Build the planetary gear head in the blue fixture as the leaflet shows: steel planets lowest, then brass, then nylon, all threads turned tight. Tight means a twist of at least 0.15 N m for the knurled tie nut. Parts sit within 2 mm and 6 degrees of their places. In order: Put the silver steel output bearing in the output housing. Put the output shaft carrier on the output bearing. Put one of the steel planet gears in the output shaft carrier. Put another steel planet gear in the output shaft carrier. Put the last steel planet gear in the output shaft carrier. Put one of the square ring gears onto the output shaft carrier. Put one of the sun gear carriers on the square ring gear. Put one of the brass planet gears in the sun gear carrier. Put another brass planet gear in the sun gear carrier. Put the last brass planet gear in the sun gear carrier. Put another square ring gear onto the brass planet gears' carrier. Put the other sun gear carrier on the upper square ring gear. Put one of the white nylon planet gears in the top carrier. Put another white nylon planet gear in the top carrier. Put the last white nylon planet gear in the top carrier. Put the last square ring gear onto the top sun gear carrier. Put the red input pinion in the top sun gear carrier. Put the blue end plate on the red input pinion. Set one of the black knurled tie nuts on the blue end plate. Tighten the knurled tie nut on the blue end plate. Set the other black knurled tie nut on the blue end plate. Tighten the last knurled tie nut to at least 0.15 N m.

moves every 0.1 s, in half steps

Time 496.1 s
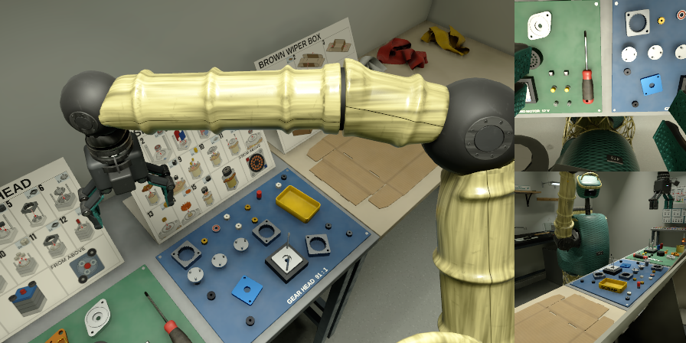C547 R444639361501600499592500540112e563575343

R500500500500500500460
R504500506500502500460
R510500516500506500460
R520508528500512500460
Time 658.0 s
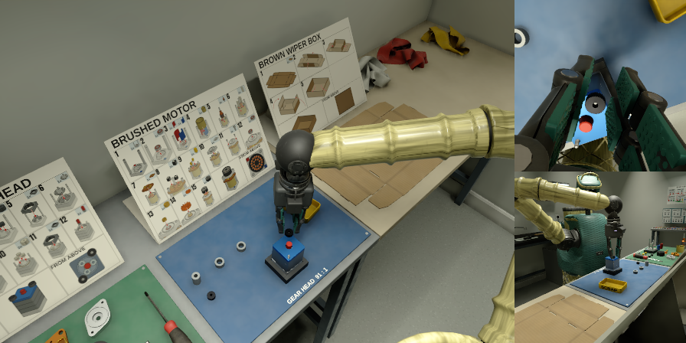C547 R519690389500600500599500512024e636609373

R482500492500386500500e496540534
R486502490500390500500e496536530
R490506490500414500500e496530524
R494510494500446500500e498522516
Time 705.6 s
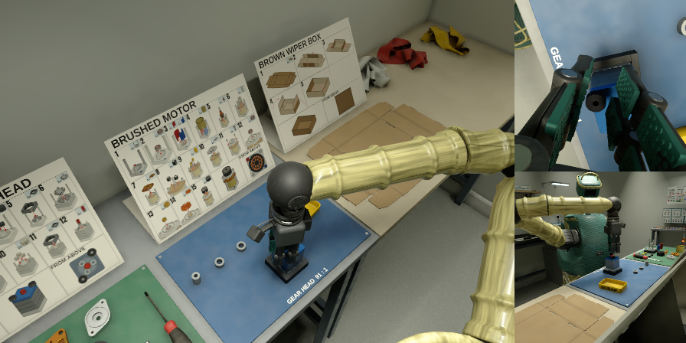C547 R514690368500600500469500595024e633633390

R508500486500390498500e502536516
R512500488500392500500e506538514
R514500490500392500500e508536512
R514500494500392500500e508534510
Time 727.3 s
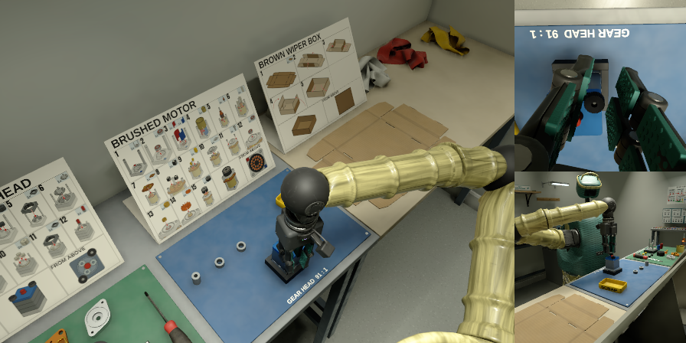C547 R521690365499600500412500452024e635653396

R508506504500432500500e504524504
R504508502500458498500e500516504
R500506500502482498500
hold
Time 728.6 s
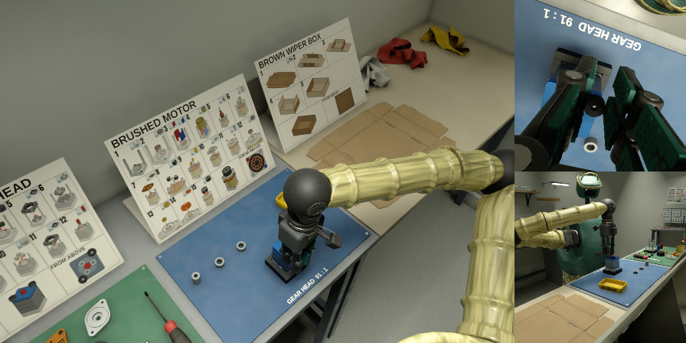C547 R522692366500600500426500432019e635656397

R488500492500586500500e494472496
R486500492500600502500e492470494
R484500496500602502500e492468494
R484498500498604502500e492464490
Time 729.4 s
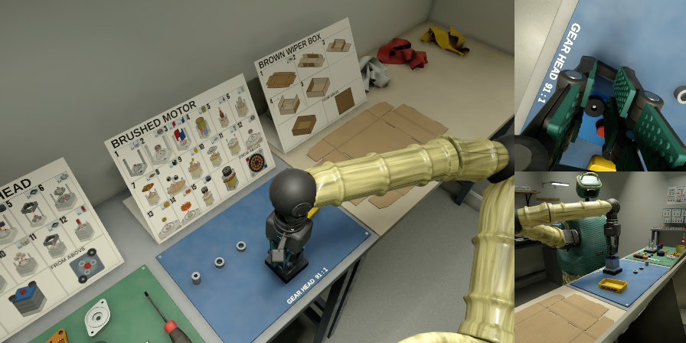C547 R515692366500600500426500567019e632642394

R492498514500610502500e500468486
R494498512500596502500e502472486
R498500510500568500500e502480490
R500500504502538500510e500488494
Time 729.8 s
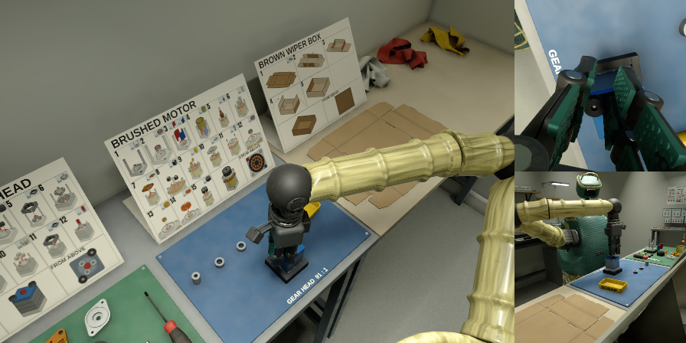C547 R514692368500600500484500599019e632637392

R500500500502516500503
R500496500500504500500
R500490500
R500488496500480500500
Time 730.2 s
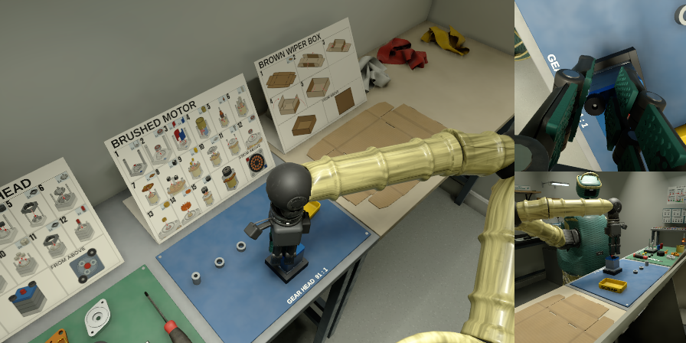C547 R514691369500600500491500600022e632636391

R502492490500440498500e496514508
R504498486502408498500e496530516
R508502486500396500500e500534514
R512500486500394500500e504534512
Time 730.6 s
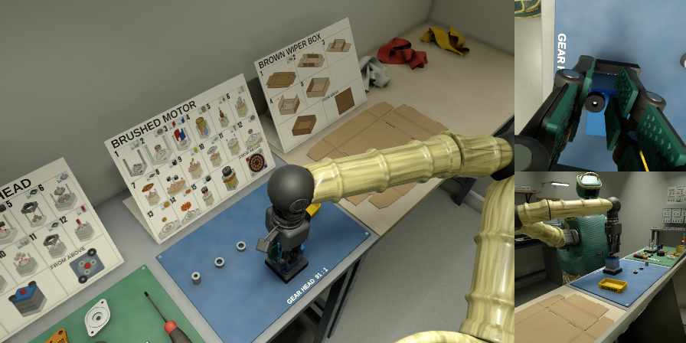C547 R515690366500600500438500579022e632640393

R514500488500392500500e504536510
R514502492500394498500e506538512
R514502496500392498500e506534510
R516500498502392500500e508534508
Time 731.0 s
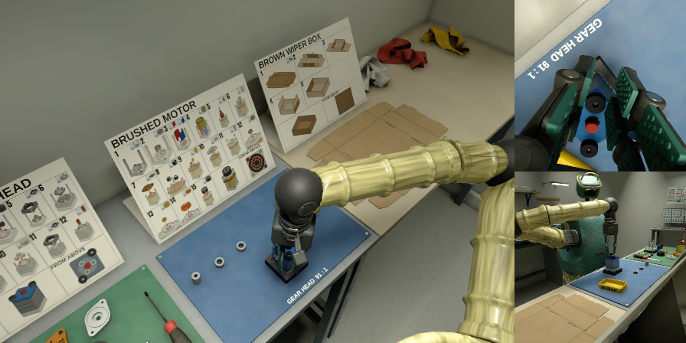C547 R518690364500600500401500510022e633648395

R516500502502396500500e510538508
R514502506500396498500e508536508
R512504506500410498500e506532506
R506508504500440498500e504524506
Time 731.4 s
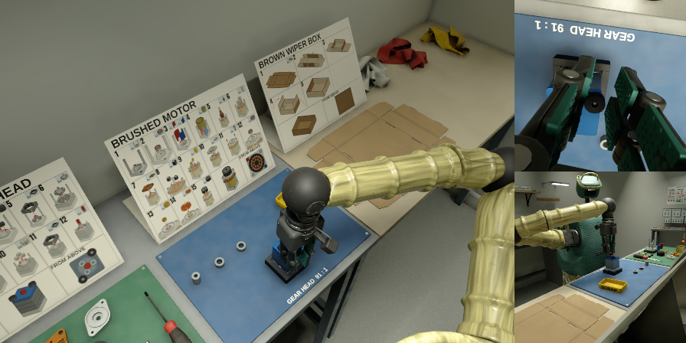C547 R521690365500600500419500441022e635655397

R504508502500466500500
R500506502500486500500
hold
R498498498
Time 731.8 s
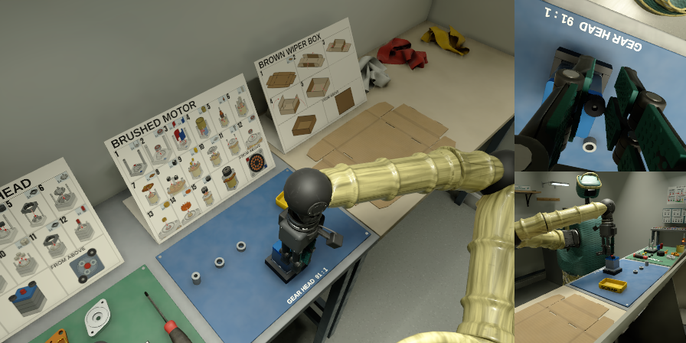C547 R522692366500600500429500429022e636657397

hold
hold
R500500500500500500491
hold
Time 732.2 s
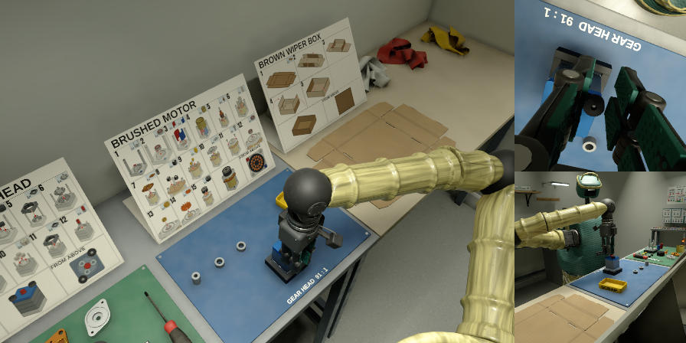C547 R522691366500600500429500430020e635657397

hold
hold
R498500498500508500500
R494500496500542500500
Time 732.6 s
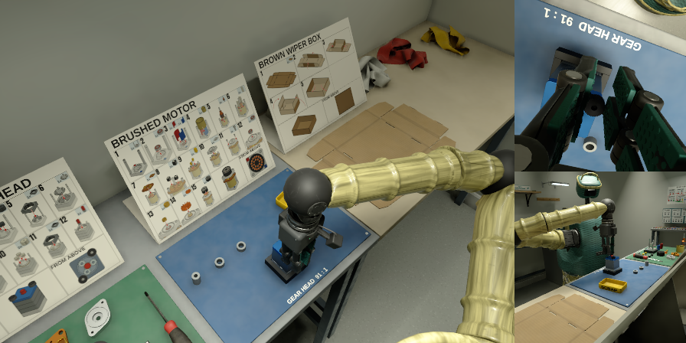C547 R522691366500600500428500431019e635657397

R488500492500580500500e494472496
R486500494500600500500e490472496
R484500496500604502500e492470494
R484500498500606502500e492466492
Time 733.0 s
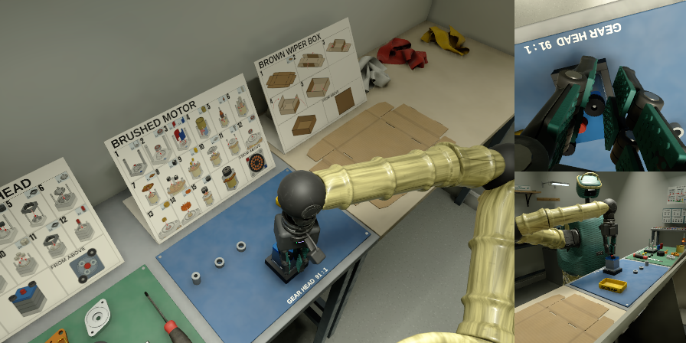C547 R519692364500600500400500490019e634651396

R484500502498608502500e492464490
R484500506498608500500e494466492
R486500508500606500500e494468492
R488500512500608500500e498466488
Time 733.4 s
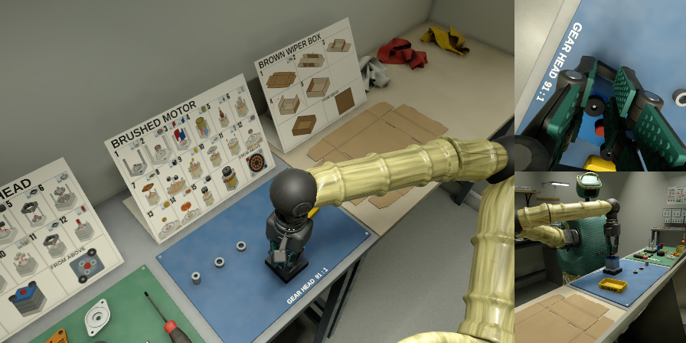C547 R515692366500600500423500564019e632643394

R492500514500612502500e502466484
R496500514500602502500e504470484
R498500510500574500500e502478490
R500500506500544500510e500488494
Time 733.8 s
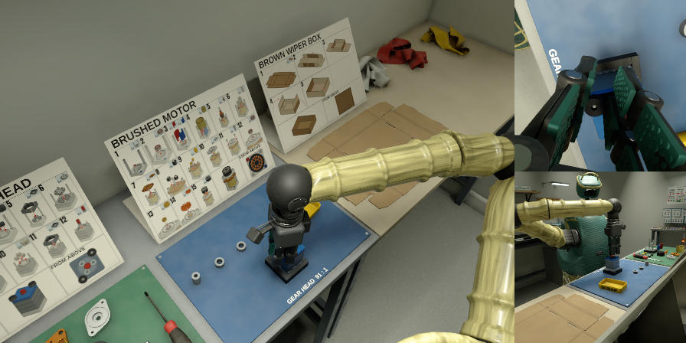C547 R514692368500600500483500599019e632637392

R502500502500520500503
R502498500500506500504
R500492500
R498490496502486498500
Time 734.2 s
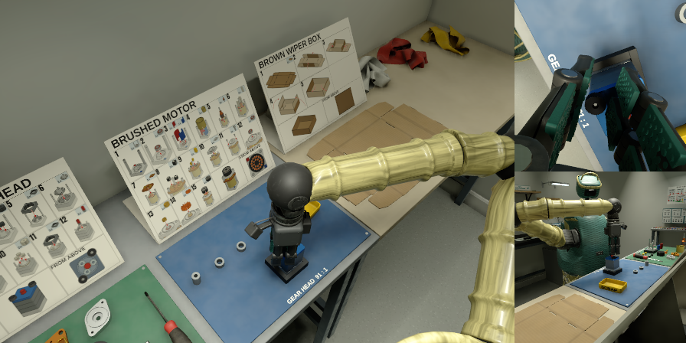C547 R514691369499600500493500600024e633636391

R500492490502448498500e494512508
R504496486500412500500e498528512
R508500486500396500500e500534514
R510500488500394500500e500536514
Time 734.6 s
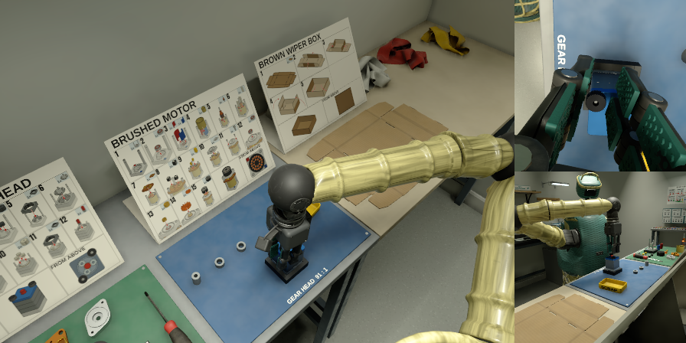C547 R515690366500600500442500581024e632640393

R510500488500392498500e502536514
R514502492500392498500e506534510
R516502494500394500500e508534508
R516500498500394500500e508536508
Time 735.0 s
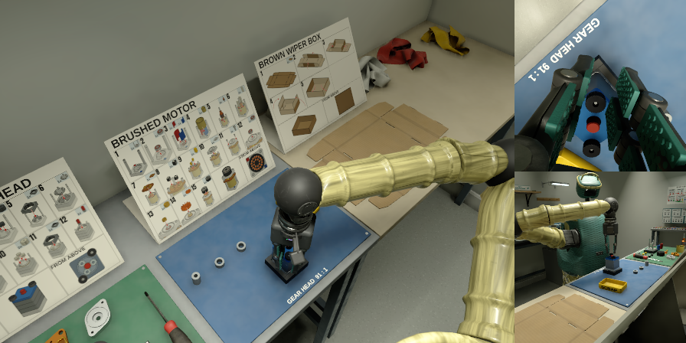C547 R518690364500600500401500516024e633648395

R514500500502396500500e508536508
R514502504502396498500e508534508
R514502506500404498500e506536508
R508506506500430498500
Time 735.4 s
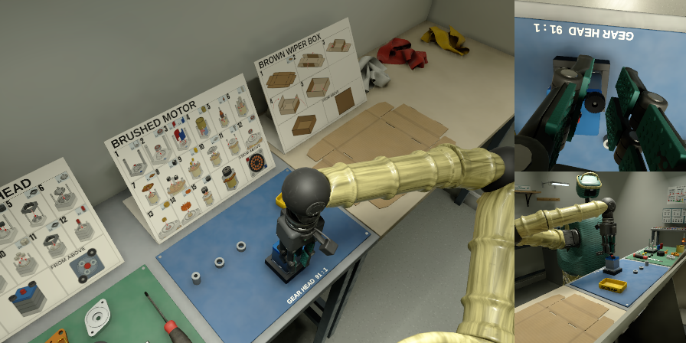C547 R521690365500600500417500443024e635656397

R504510504500458500500
R500506500500480500500
hold
hold
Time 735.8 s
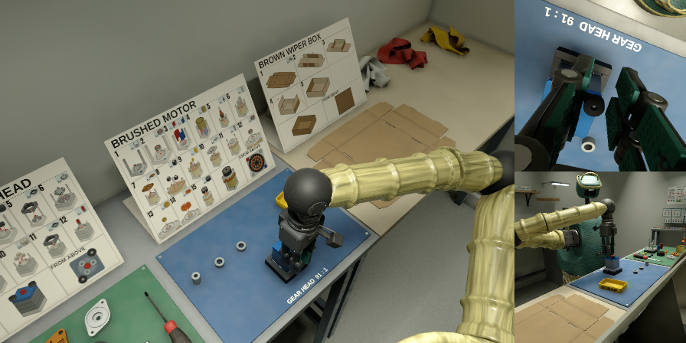C547 R522692366500600500430500429024e635658397

R500500500500502500489
hold
R500500500500500500500
hold
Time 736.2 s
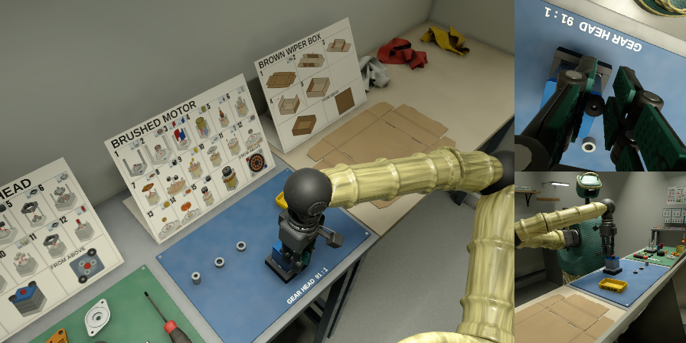C547 R522692366500600500430500429019e636658397

hold
R496500496500526500500
R492500494500564500500e494478496
R486500492500590500500e492472496
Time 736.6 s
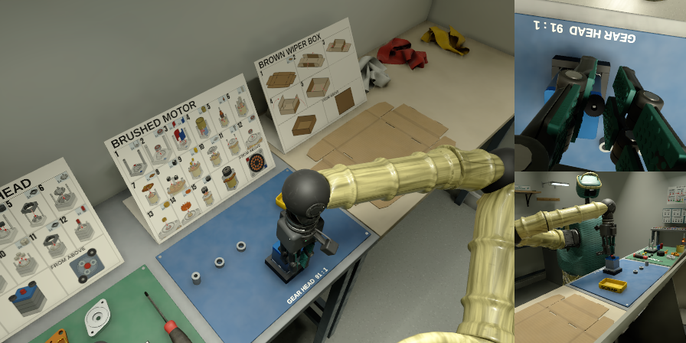C547 R521692365500600500411500453019e635655397

R484500494500598500500e490470496
R484498498500602500500e492466494
R484498500500604502500e492466492
R484498504500604502500e494466492
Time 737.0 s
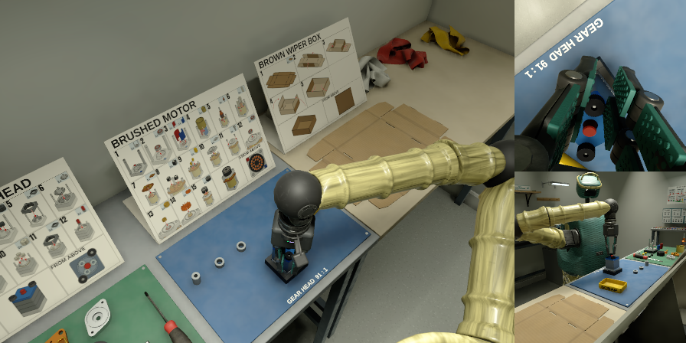C547 R517692365500600500404500527019e633649396

R486498506500604502500e494466490
R486498508500604500500e496466490
R488498512500604500500e498468490
R492498514500604500500e500468488
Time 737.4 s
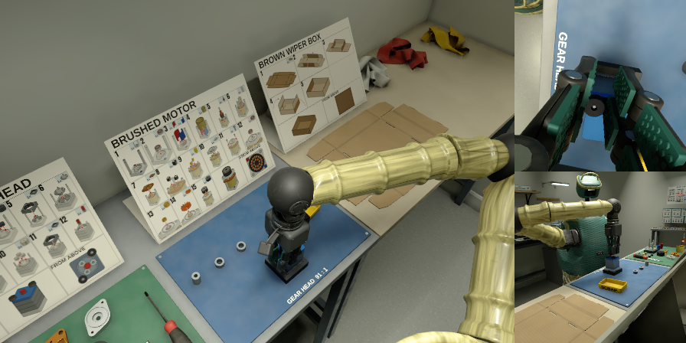C547 R514692367500600500450500586019e631642394

R494498514500602500500e504468486
R498498512500582500500e504476488
R500498506502554500510e504484492
R500498502502526500503
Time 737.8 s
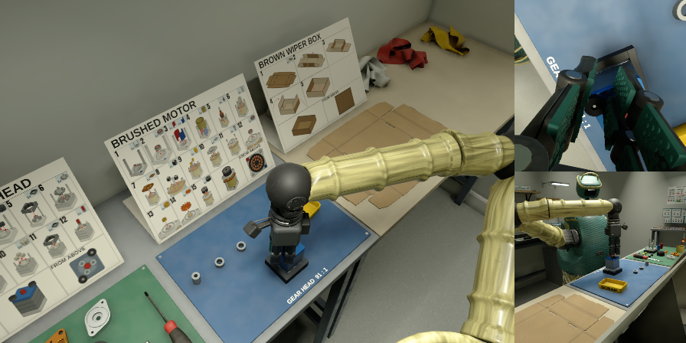C547 R514692369500600500499500600023e632637392

R500498500500510500505
R500496500
R500492500
R500490496500472500500
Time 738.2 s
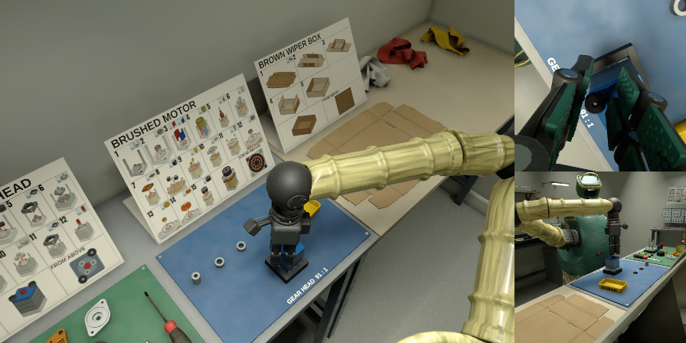C547 R514690369500600500499500600024e632636391

R502494490500434500500e498516508
R504500486502408498500e496528514
R508502486502398498500e498532514
R510500486500394498500e502534514
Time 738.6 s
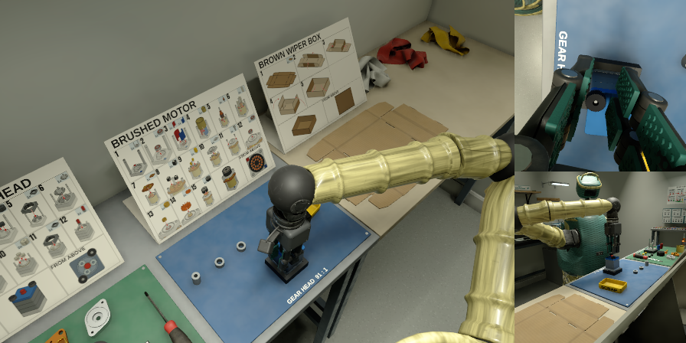C547 R515690366500600501436500577024e632641393

R512498490500392500500e504536512
R514500494500392500500e506536510
R514500496500392500500e506536508
R514500498500394498500e506532508
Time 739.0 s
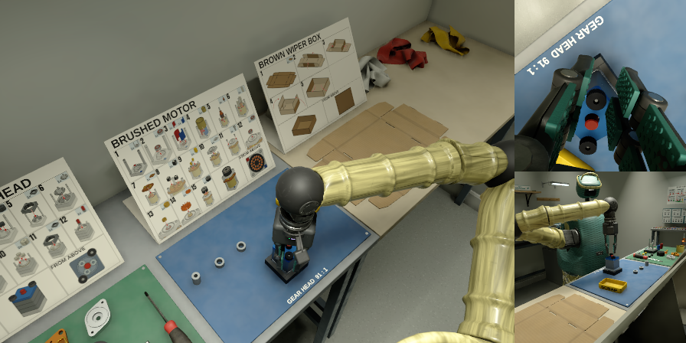C547 R518690365500600500400500508024e633648396

R514500500500394498500e504534508
R512500504500394498500e506536510
R512502506500398500500e504538508
R508506506500416500500e504530506
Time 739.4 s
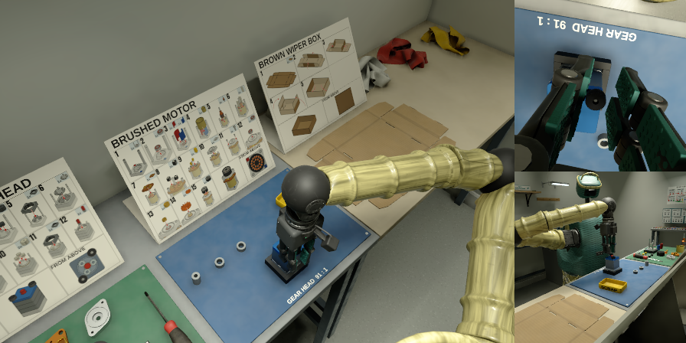C547 R521690366500600500422500437024e635656397

R504510504500444500500e502522504
R502508502502470500500e500512502
hold
R500500500
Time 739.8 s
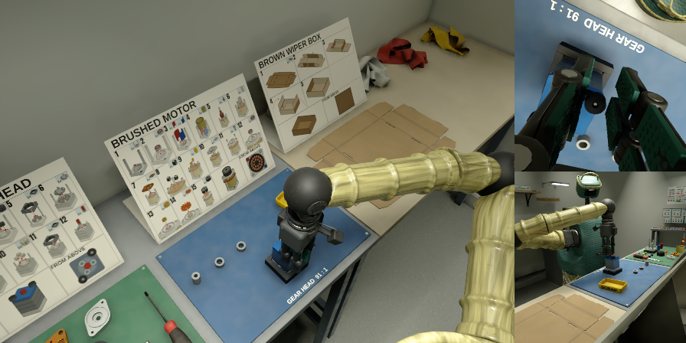C547 R522692367500600500436500423024e635659398

hold
R498500500500500498486
hold
R500500498500500500500
hold
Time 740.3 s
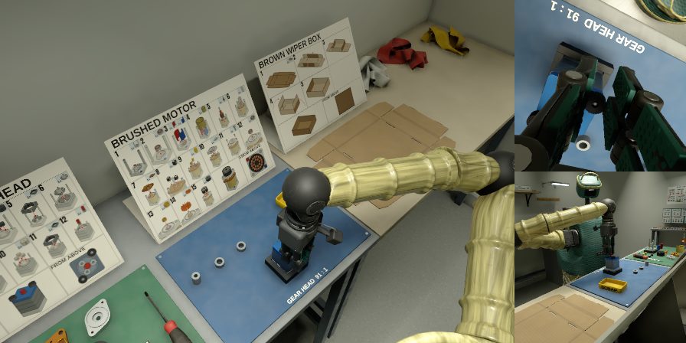C547 R521692367500600500436500423018e635659398

hold
R496498496500526500500
R492498494498566500500e496478496
R488498492498592500500e496474496
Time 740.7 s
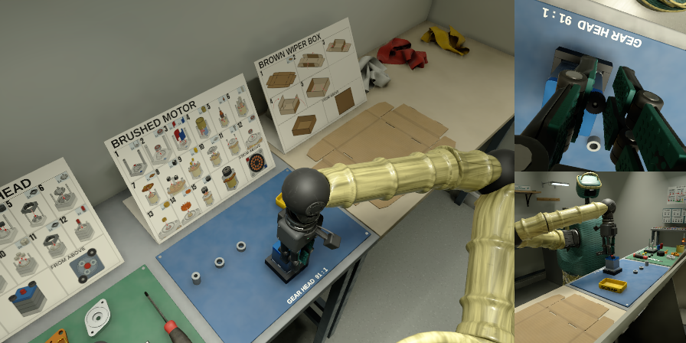C547 R521692366500600500420500439018e634657398

R486500494500600502500e496470494
R486500496500602502500e496468492
R486498498500606502500e494468492
R486498502500608500500e494466492
